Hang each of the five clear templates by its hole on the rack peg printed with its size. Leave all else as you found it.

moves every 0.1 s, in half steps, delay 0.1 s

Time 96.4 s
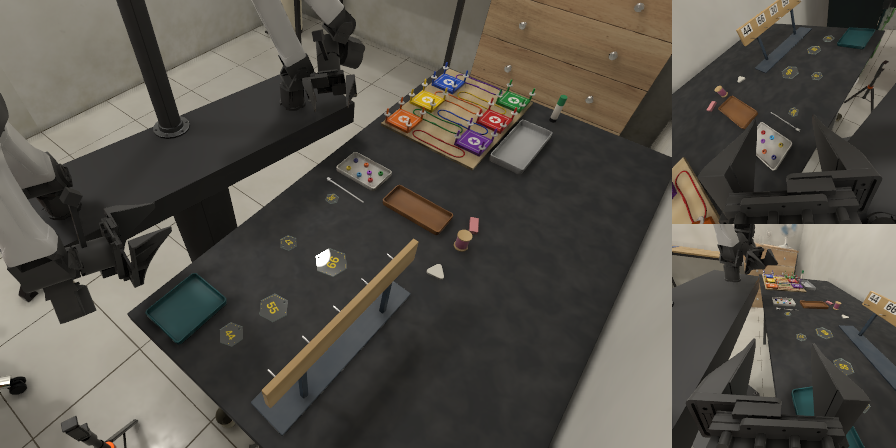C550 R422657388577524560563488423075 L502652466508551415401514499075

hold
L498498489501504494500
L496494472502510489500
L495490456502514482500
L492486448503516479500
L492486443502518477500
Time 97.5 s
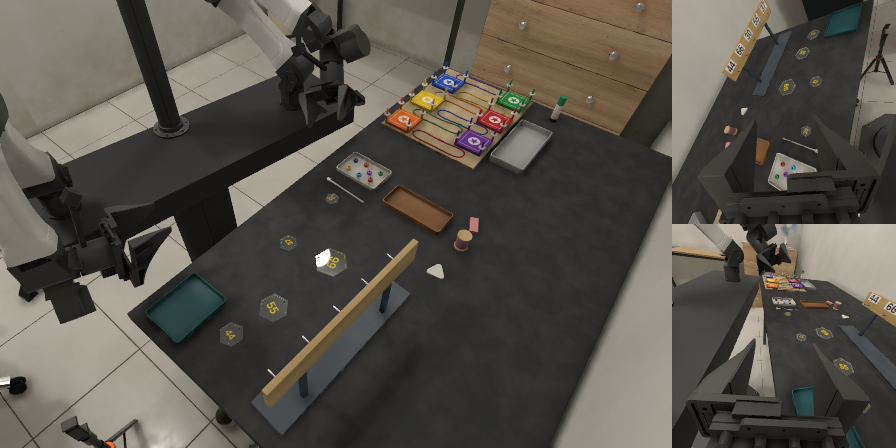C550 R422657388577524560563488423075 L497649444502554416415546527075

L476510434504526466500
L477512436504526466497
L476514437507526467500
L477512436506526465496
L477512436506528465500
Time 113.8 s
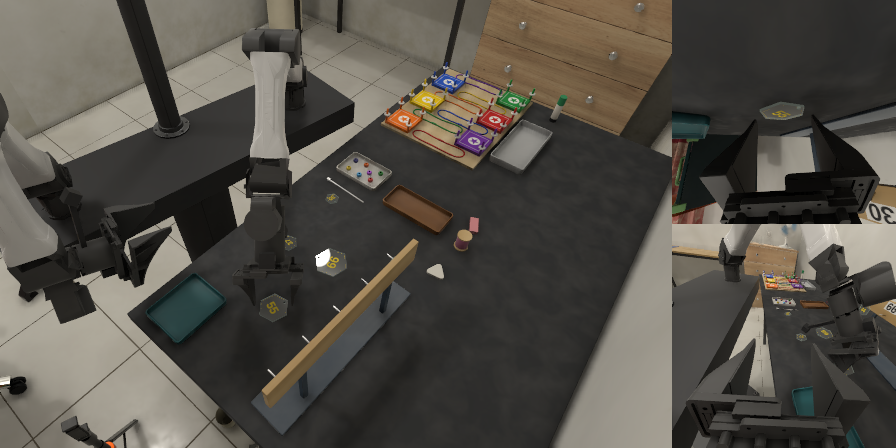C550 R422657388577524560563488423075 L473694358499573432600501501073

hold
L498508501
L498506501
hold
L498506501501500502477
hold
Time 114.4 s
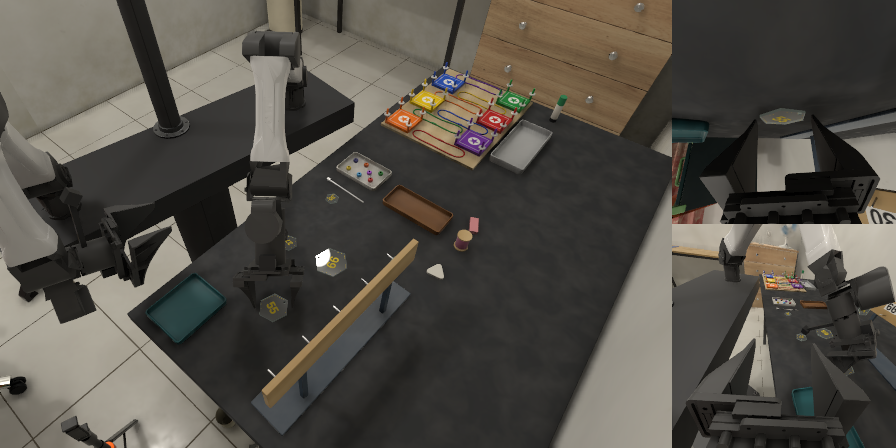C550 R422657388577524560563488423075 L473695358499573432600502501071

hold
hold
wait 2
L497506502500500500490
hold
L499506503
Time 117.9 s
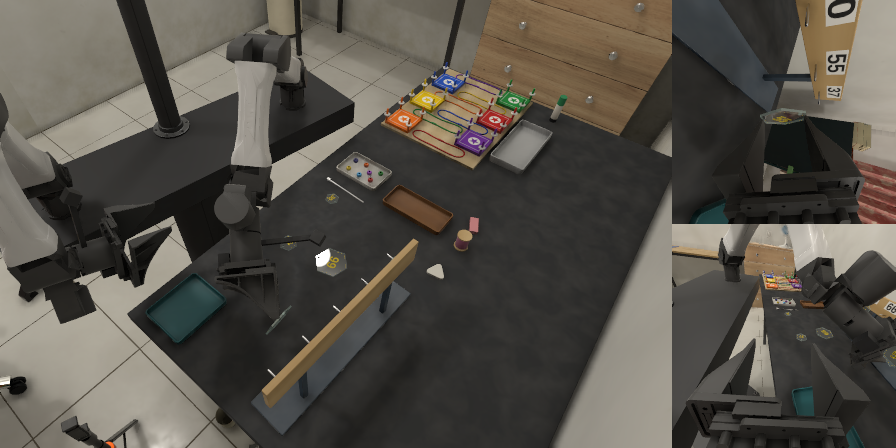C550 R422657388577524560563488423075 L479671338511540409501408460054

L516490473495520470500
L523494469497514481500
L527502468
L519502478
L508504490499500498500
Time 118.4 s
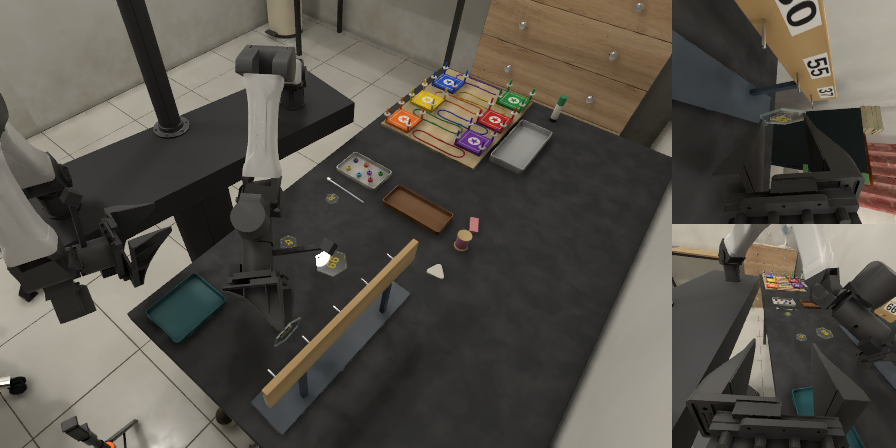C550 R422657388577524560563488423075 L484670332508537407485408463054

hold
hold
L508498495
L515498490
L516500487
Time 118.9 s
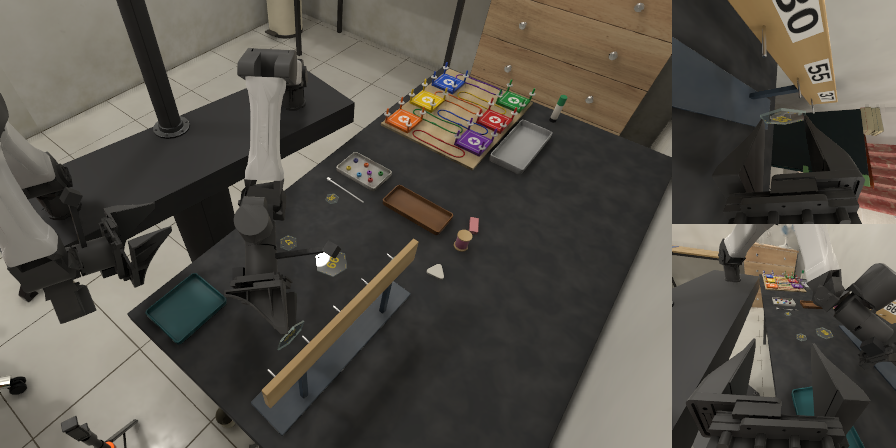C550 R422657388577524560563488423075 L486669330508536407485408463054

L516504487
hold
hold
L502504499
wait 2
L503506498
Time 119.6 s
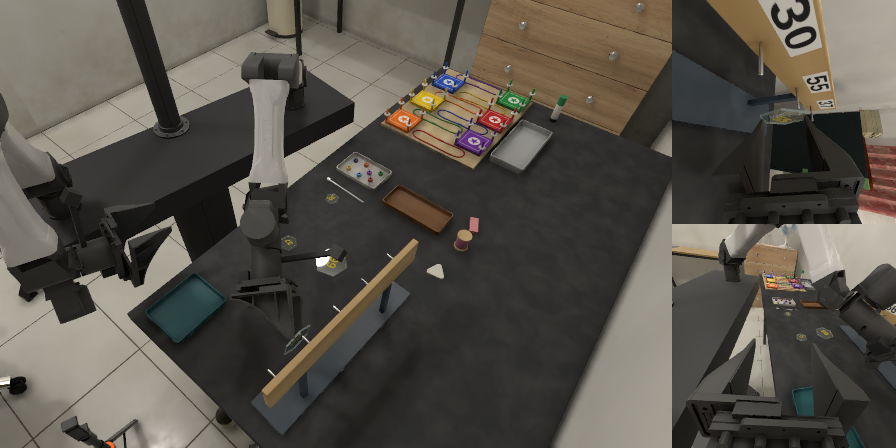C550 R422657388577524560563488423075 L487669329509536407485408463054

L508506495
L511506491
L514506488
L517506486
L519506485
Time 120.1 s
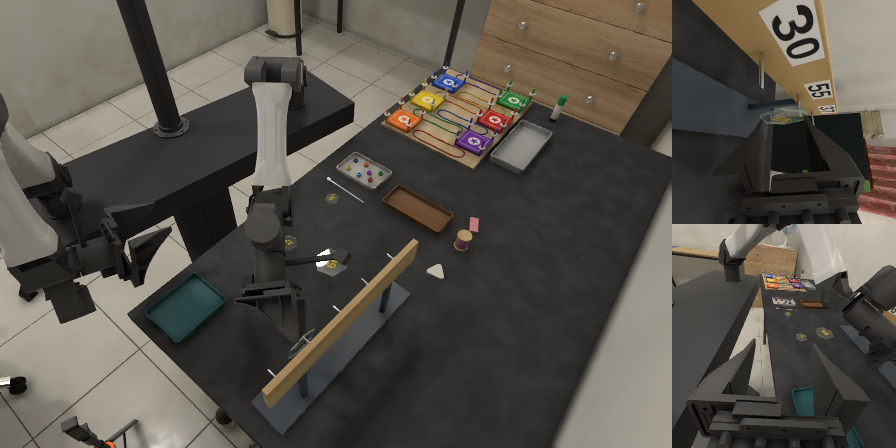C550 R422657388577524560563488423075 L491670327509536407485408463054

L512506490
hold
hold
hold
L500504500502502499515
hold
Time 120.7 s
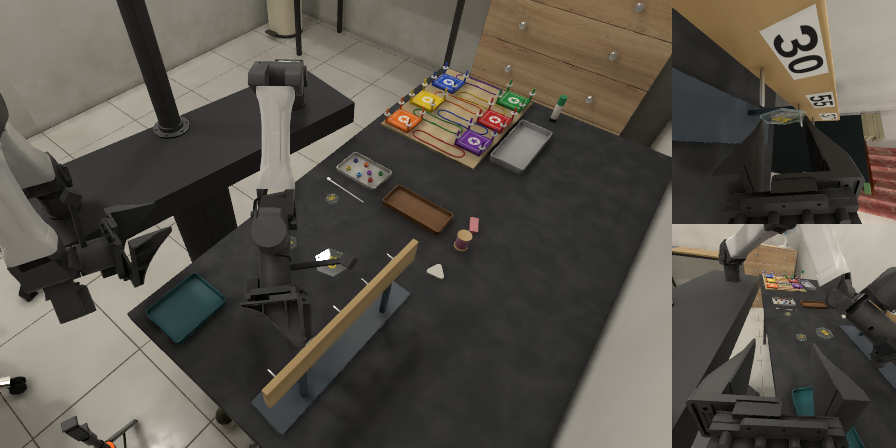C550 R422657388577524560563488423075 L492670326509536407485408463058

L500504500
hold
hold
hold
hold
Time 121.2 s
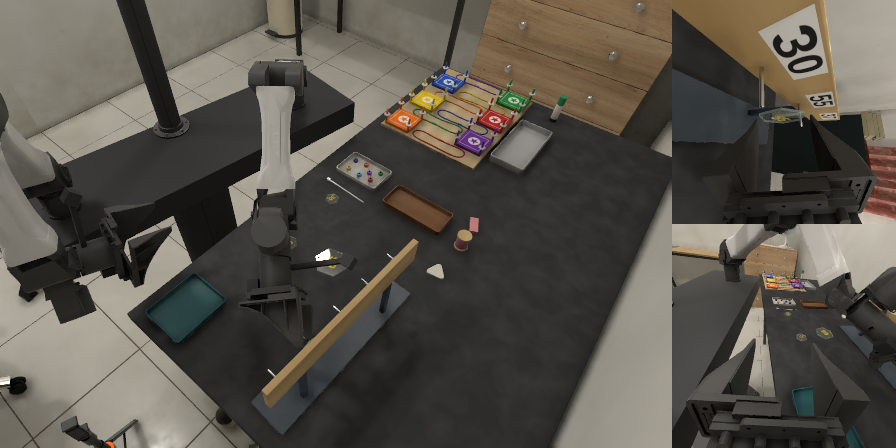C550 R422657388577524560563488423075 L492670326508536407484408463069

R506502501494498499500 L480500518
R511504502487494499500 L465496537501498502500
R518508505477490498500 L477490556498492508500
R523512509470486498497 L495484563493484514500
R530514509465482497500 L512486569489478519500
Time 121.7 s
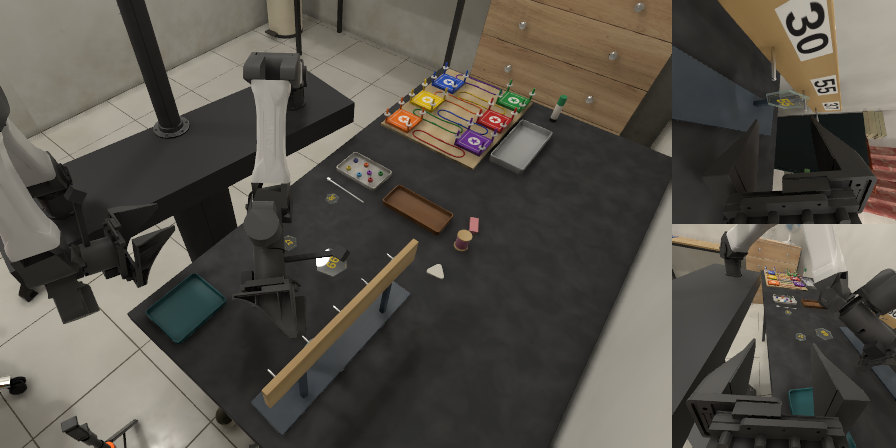C550 R424658389574529560566480428075 L488670333510537407488408462069

R533514510462480496500 L524488570488474522500
R534516509459480496500 L533488572488472525500
R534516509459482496500 L538486573489472527500
R536516508459482496500 L542486575487470528500
R538514506459482496497 L546486578487468528500
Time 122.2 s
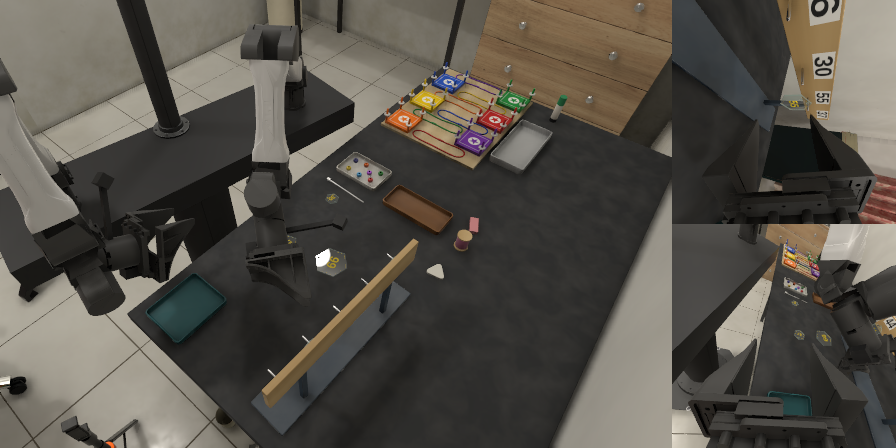C550 R432661391566545560575458449072 L494668350523533408513406470069

R536514508461482495500 L545488576487468528500
R534512509462482496500 L545488576487468528500
R532512508460482497500 L546490575487470528500
R533512507459482496500 L550490573487470528500
R533512507459480496500 L551492572487468528500
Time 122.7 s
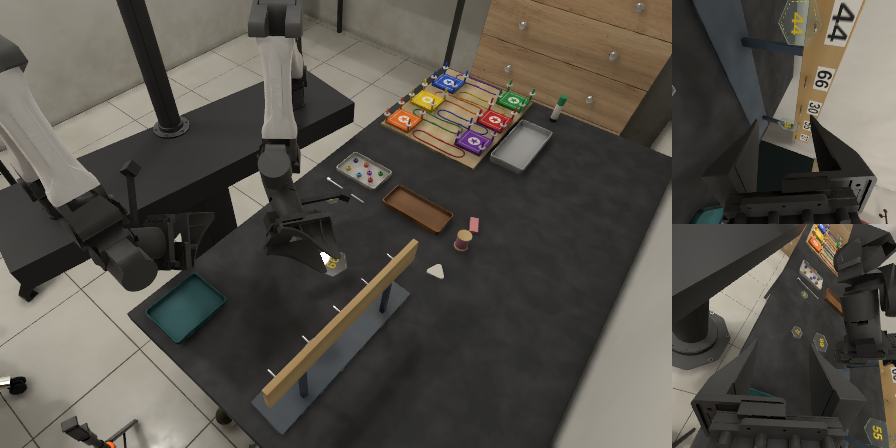C550 R440665393559561552579443477069 L505667368538531413540410485069

R535512506458480494497 L550492573486468530500
R538514506458480494500 L548492574486468530500
R538514506460482493500 L545494576487468528500
R539514505458482494500 L546496578490468528500
R537514505458482494497 L546496578490468528500
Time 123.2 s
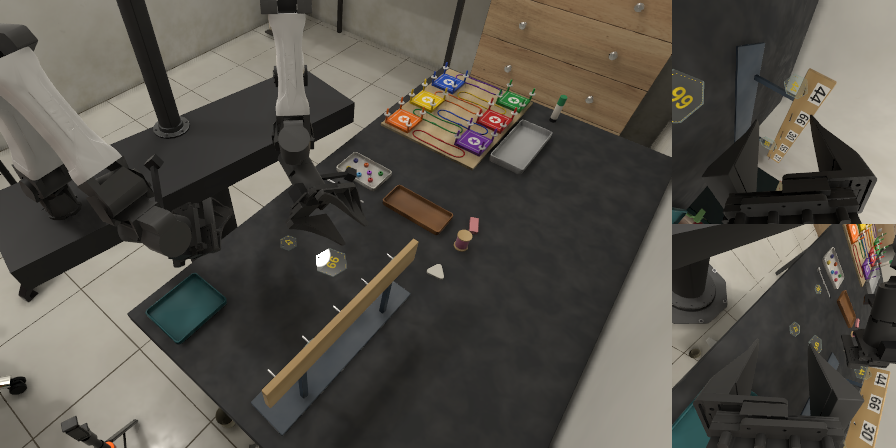C550 R449668396554576538578438512066 L517665387553534422563423509069

R537512505460480493500 L546496578490470528500
R537512505461480495500 L545498580490468528500
R537512505459480496500 L542498580490468528500
R537512505459482496500 L541498578490468528500
R537512505458480494500 L543498577490470528500
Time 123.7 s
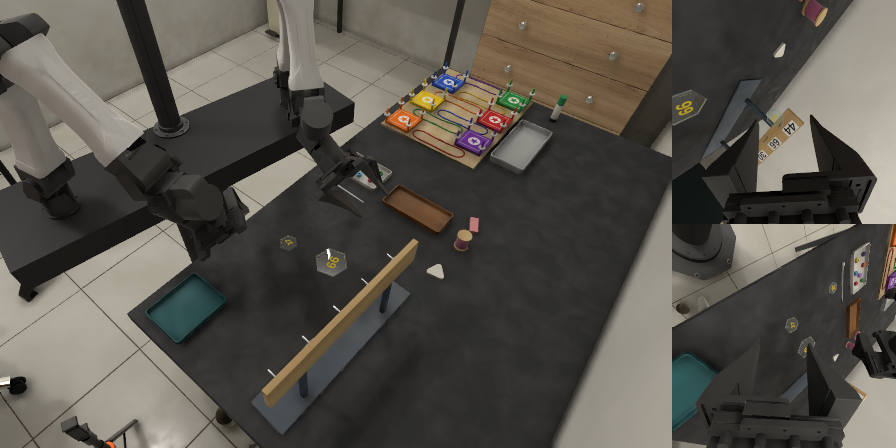C550 R456671397552583522572444541063 L526664403562540432573438530069

R537510505460480493497 L543498577490470528500
R537510505461480495500 L542498575490470528500
R539510505461482495500 L541498578489470531500
R541510504458482494500 L541498578489470531500
R541510504458480494497 L540498576488470529500
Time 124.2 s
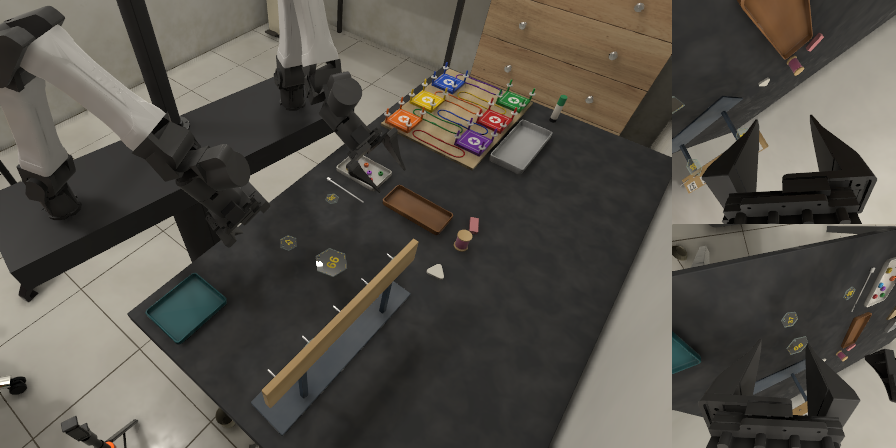C550 R465674399553585501561461569060 L538663423567550445574461555069

R539512505459480496500 L541498578490470528500
R538512506461480495500 L539498577491470530500
R538512506461480495500 L539498577489470531500
R539514505460480493500 L538496576488470529500
R540518507460480493500 L538496573488470529500
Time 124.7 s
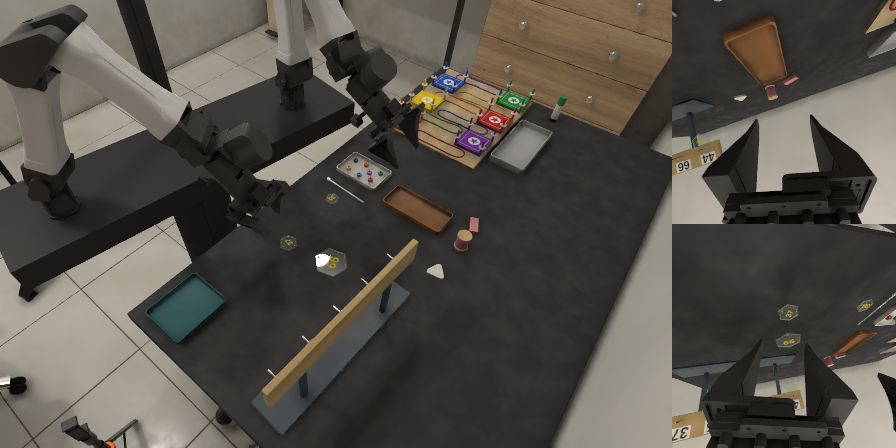C550 R472676400557581485548482586057 L547662439567560456565481573069

R537524509461482495497 L539496570489470527500
R529534507471486495500 L532496556491476523500
R520542506479490497500 L524496544492482517500
R511532502 L517498530494488513500
L513500523497492509500
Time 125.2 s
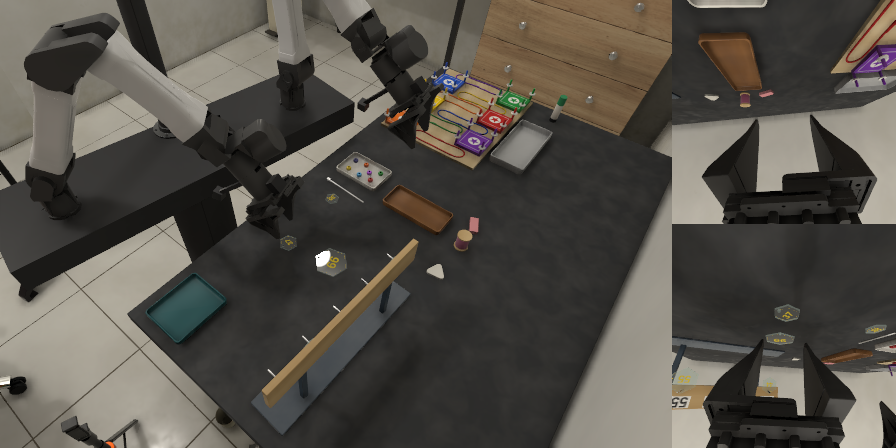C550 R479684402562574473537502593054 L555661453563569464552497586069

hold
L501502504498498504500
L498502501499498503500
hold
hold
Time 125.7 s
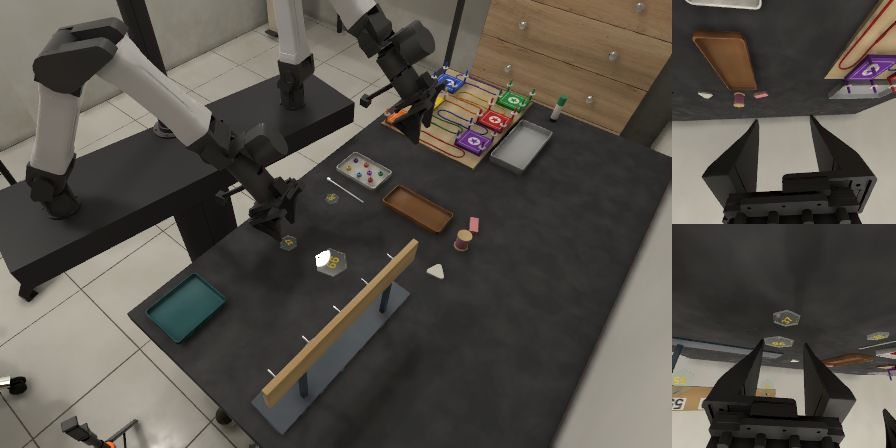C550 R479685402562574473537503593054 L556661455562570466549499587069

R502522499497498499500
R503538501497496499500
R502540496
R502532496
R502528499
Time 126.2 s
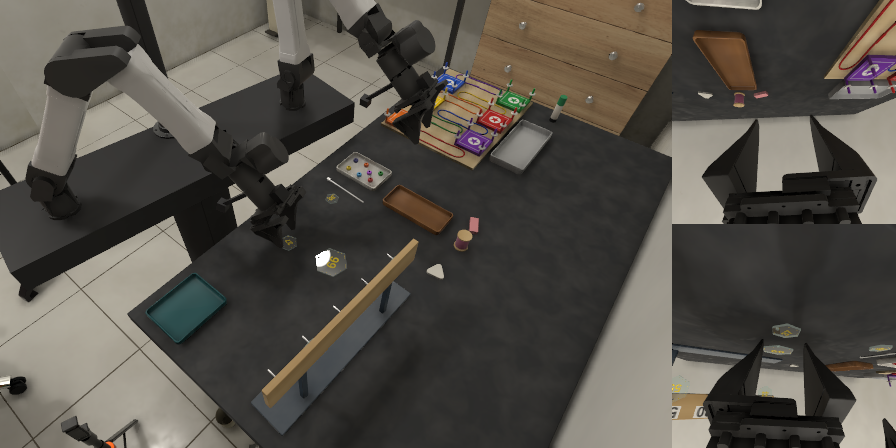C550 R480692402563573473536504593054 L556661455562570465549499587069

R502524499
R502516499
hold
hold
R500504500500498500477
hold
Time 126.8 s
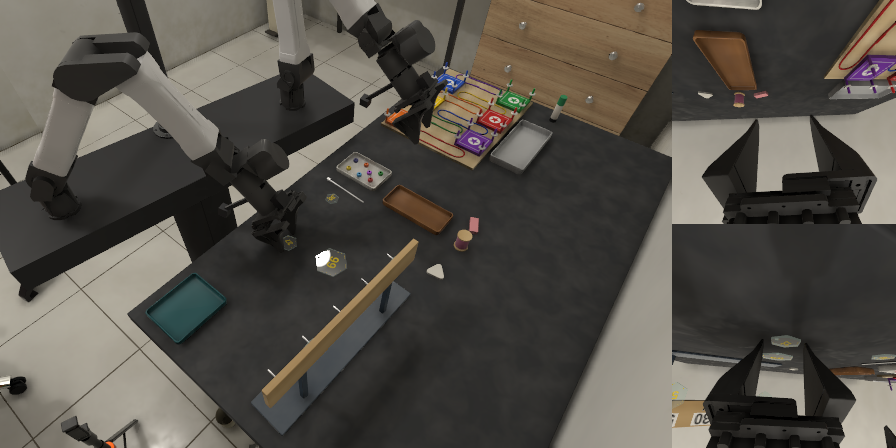C550 R480694402563573473536504593053 L556661455562570465549499587069

R500504500
hold
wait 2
R500504500498500501490
hold
hold
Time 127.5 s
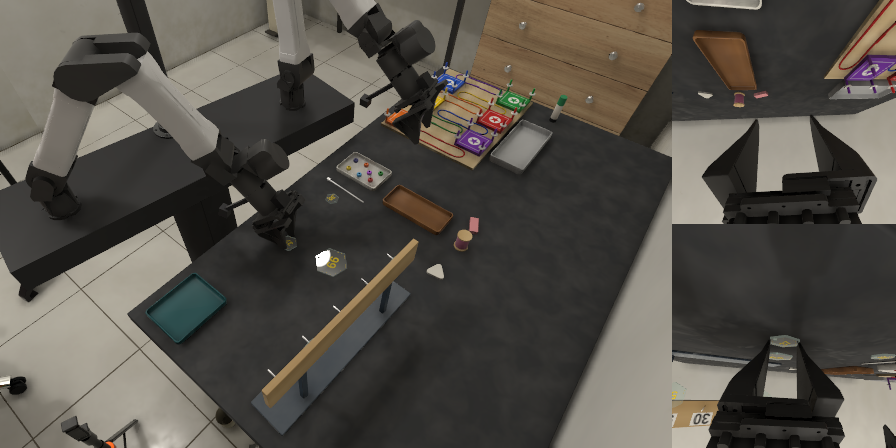C550 R480694402563573473535504593036 L556661455562570465549499587069

R498504497
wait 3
R496476491496496501500
R494448480490492499500
R493440464479486497500
R491450449471480495500
R490462440465476497500
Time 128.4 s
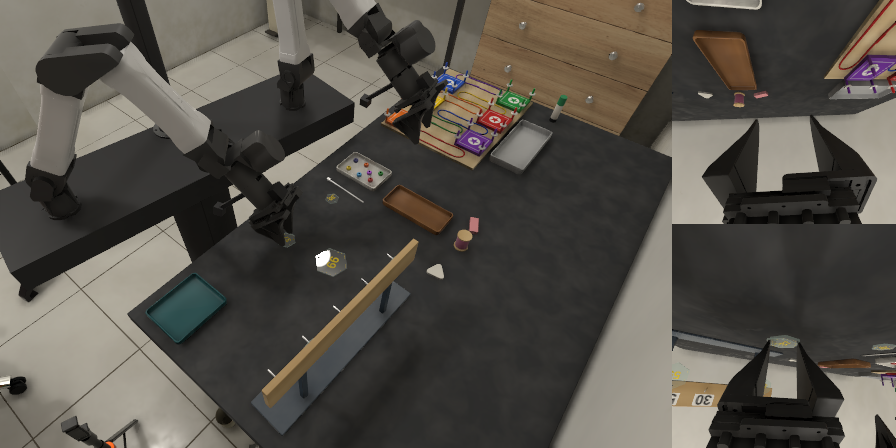C550 R478684394567568470526517595036 L556661455562570465549499587069

R493468438463476495500
R495472437462476494500
R495474437464476492500
R496476436464474492500
R496478438465474494500
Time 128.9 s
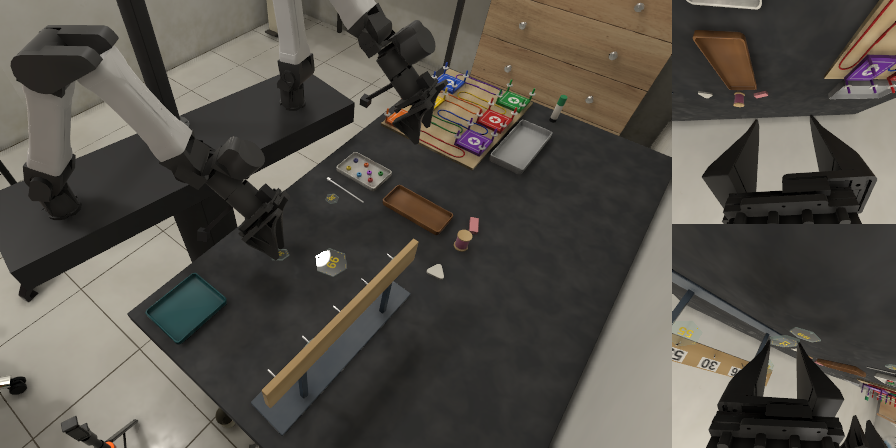C550 R477679381575556466510541591036 L556661455562570465549499587069

R496478438463474495500
R495478437462474494500
R494476439464474492500
R493476438464474492500
R492480441463474495500
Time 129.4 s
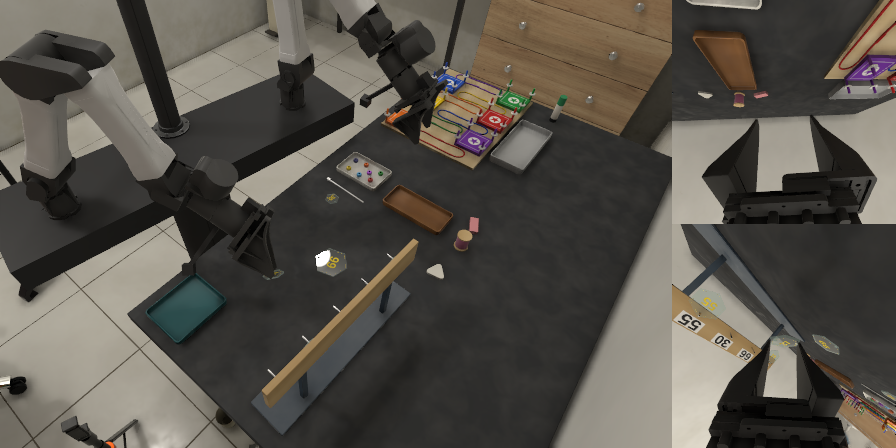C550 R475674365585542468494568573036 L556661455562570465549499587069

R491482442463474495500
R489482443463474495500
R492482443463474495500
R492482443463474495500
R493482442463474495500
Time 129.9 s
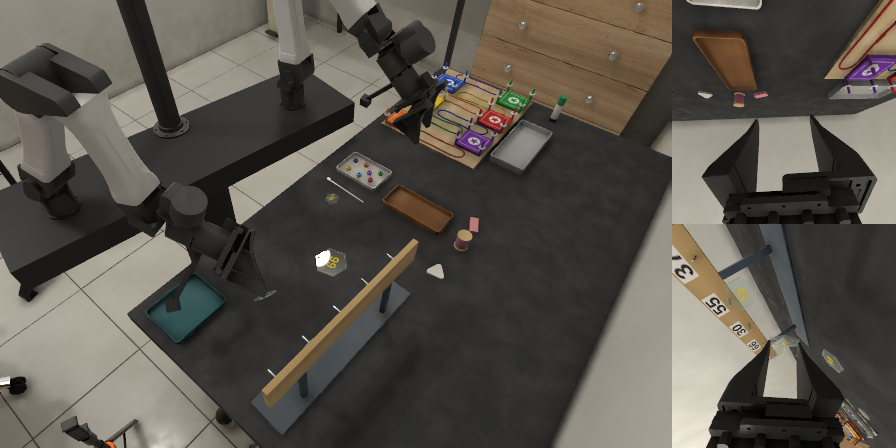C550 R473670353592531475485585550036 L556661455562570465549499587069

R493482442465474494500
R493482442464474492500
R493482442462474494500
R493482442462474494500
R493482442463474495500
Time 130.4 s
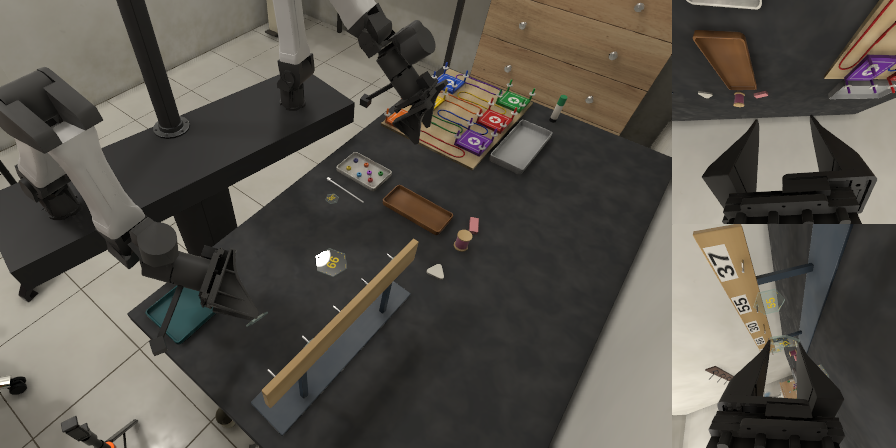C550 R471666339597522487481596520036 L556661455562570465549499587069

R496482443465476494500
R500486445469478496500
R505492449476482496500
R518500457484488498500
R528506465
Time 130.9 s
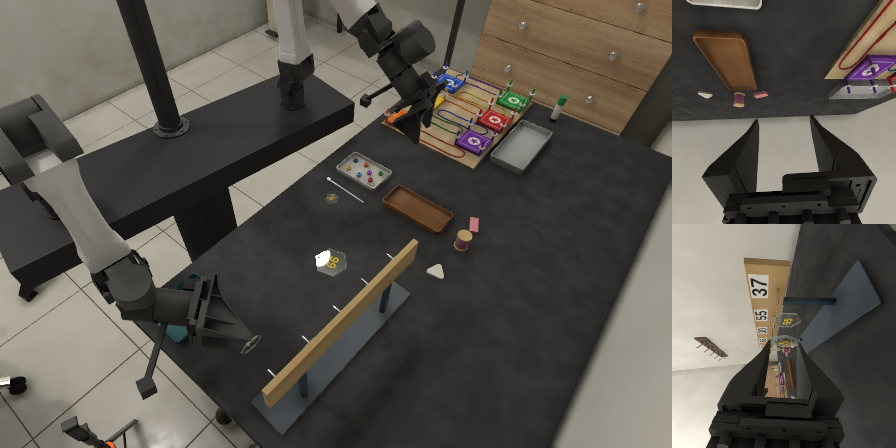C550 R472663326599516498484599495036 L556661455562570465549499587069

R523508480
hold
R503504501501500502500
hold
R500504500
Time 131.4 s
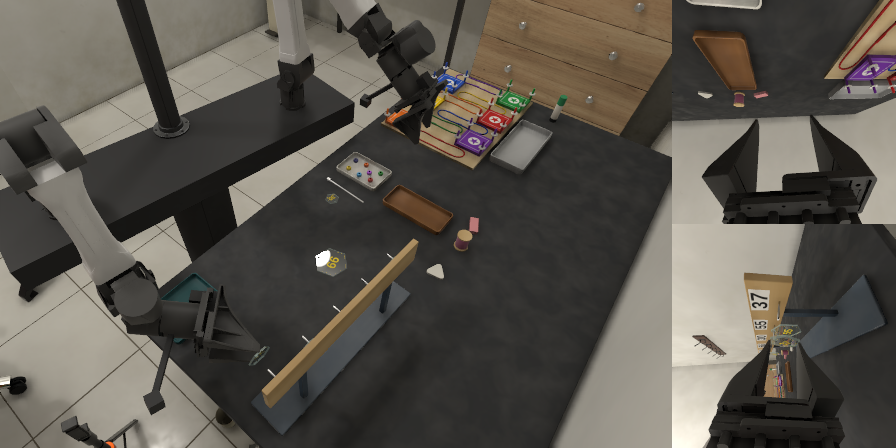C550 R474664324599516498484598494036 L556661455562570465549499587069

R502504499
R505504492
R507508486
R512510485
R516510487
R517508489
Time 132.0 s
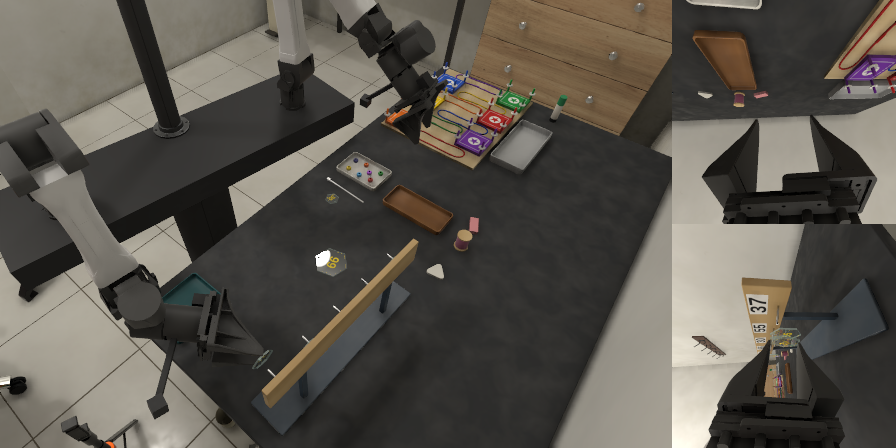C550 R476664321599516498484598494036 L556661455562570465549499587069

R515506490
hold
R506504498
R503504501
hold
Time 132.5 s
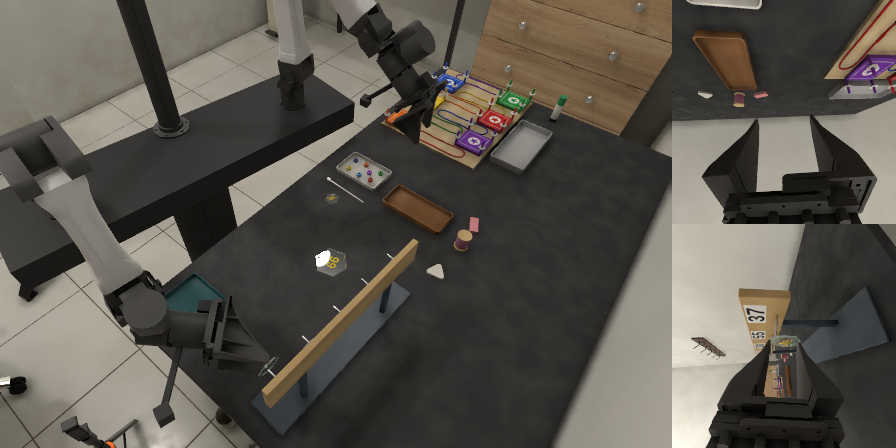C550 R479665320599516499484598494036 L556661455562570465549499587069

hold
R498504497
R497504492
R500504493
R503504493
R508504495
R511504498
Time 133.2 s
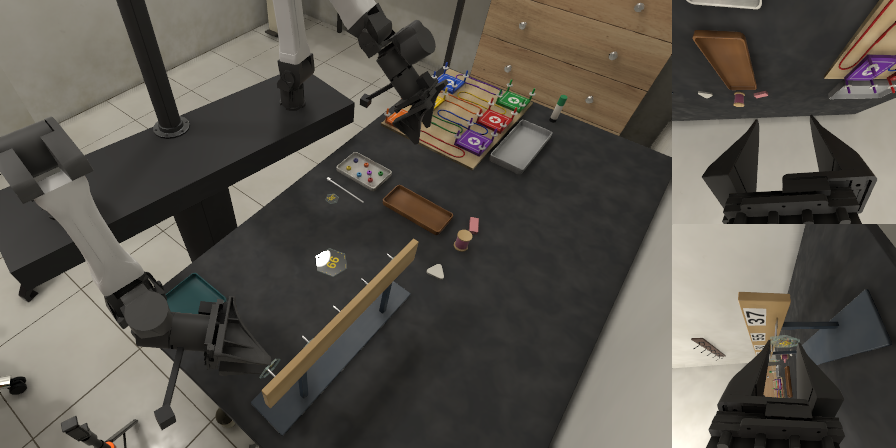C550 R479665318599516498484598494036 L556661455562570465549499587069

R508504497
hold
hold
hold
R505506497
R508508495
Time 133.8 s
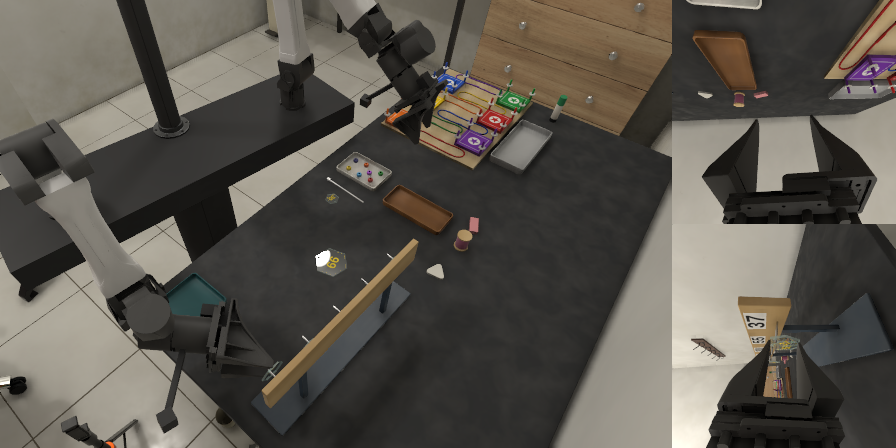C550 R480665318599516498484598494036 L556661455562570465549499587069

R512508492
R512508492
R507508493
hold
R502506499
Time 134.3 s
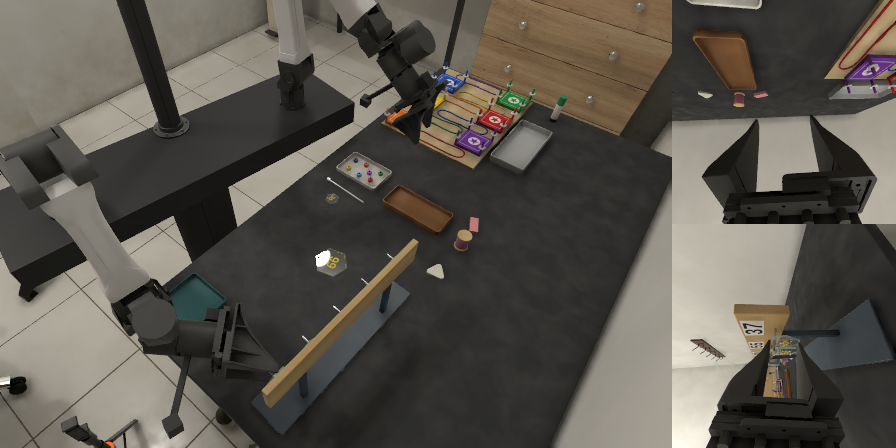C550 R482666316599516499484598494036 L556661455562570465549499587069

hold
R500506500501500502515
hold
hold
hold
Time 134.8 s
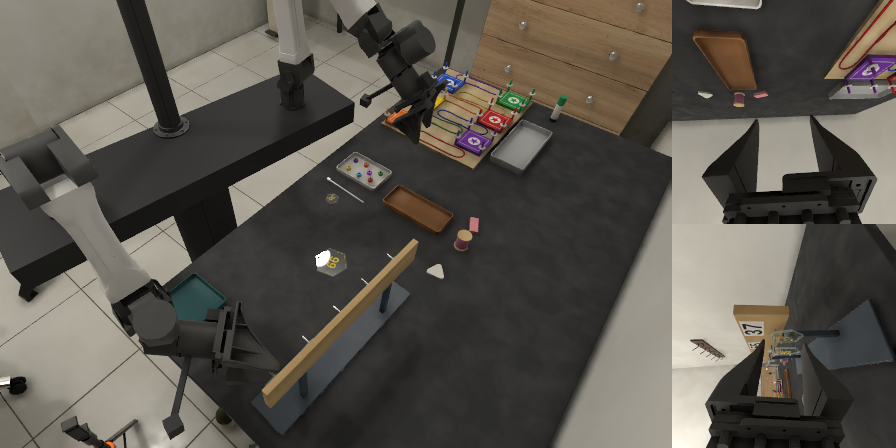C550 R482666316599516499484598494051 L556661455562570465549499587069

hold
hold
hold
R482502516
R465500535
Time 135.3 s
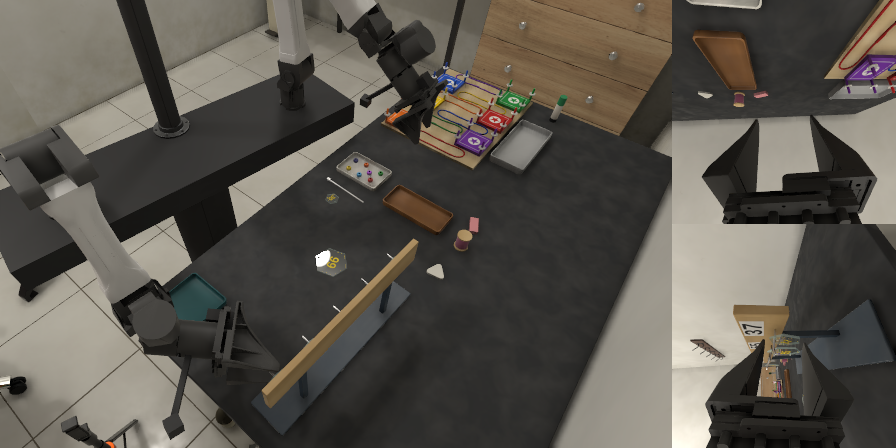C550 R480666318599517499483598495051 L556661455562570465549499587069

R467496555504498507500
R482494564507498510500
R497500569509496513500
R506508572512496518500
R514512584515494523500
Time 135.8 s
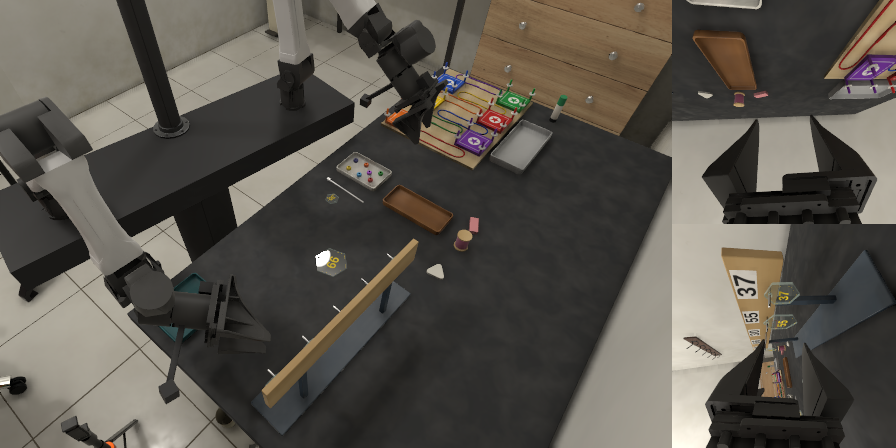C550 R478666332597525502475597500051 L556661455562570465549499587069

R521512598517494530500
R526516610520492535500
R528518613523492535500
R530520616523492535500
R528518613523494535500
